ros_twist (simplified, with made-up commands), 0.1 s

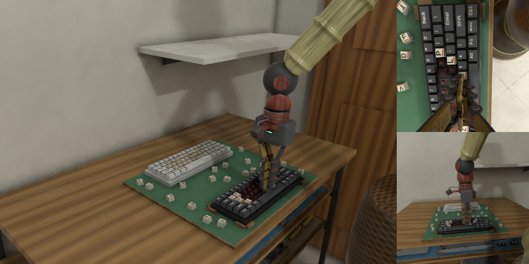R 339 271 57, 1 -1 -100, -98 -19 0, 0. Camera -173 912 512, 73 -57 -37, -61 -79 2

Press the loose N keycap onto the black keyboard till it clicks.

twist: {linear: {x: 0.036, y: -0.008, z: 0.115}, angular: {x: -0.01, y: 0.06, z: -0.01}}
gripper: {position: 0.016}
